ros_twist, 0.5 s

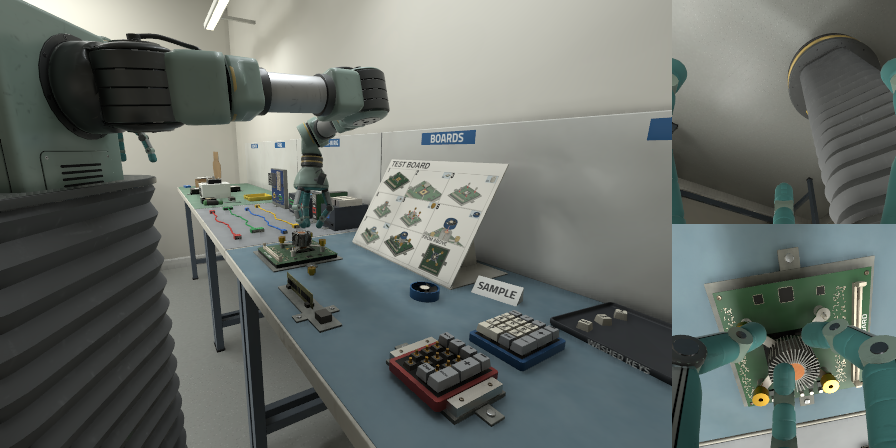R 465 -391 104, -16 4 -99, 15 99 2, 32, tips 0 -24 147, 21 12 146, -21 12 146. L 444 90 283, 0 0 -100, 0 -100 0, 142, tips 0 82 147, 71 -41 147, -71 -41 147. Base. Camera -410 -476 300, 97 2 -22, 1 -100 -1

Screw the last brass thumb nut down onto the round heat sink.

right_twist: {linear: {x: -0.159, y: -0.016, z: -0.028}, angular: {x: 0.06, y: -0.22, z: 1.30}}
right_gripper: {position: 0.032}
right_thumb: {thumb_x: 0.000, thumb_y: 0.000, thumb_z: 0.000}
right_index: {index_x: 0.000, index_y: 0.000, index_z: 0.000}
right_middle: {middle_x: 0.000, middle_y: 0.000, middle_z: 0.000}
left_twist: {linear: {x: 0.000, y: 0.000, z: 0.000}, angular: {x: 0.00, y: 0.00, z: 0.00}}
left_gripper: {position: 0.142}
left_thumb: {thumb_x: 0.000, thumb_y: 0.000, thumb_z: 0.000}
left_index: {index_x: 0.000, index_y: 0.000, index_z: 0.000}
left_middle: {middle_x: 0.000, middle_y: 0.000, middle_z: 0.000}
cmd_vel: {linear: {x: 0.000, y: 0.000}, angular: {z: 0.000}}
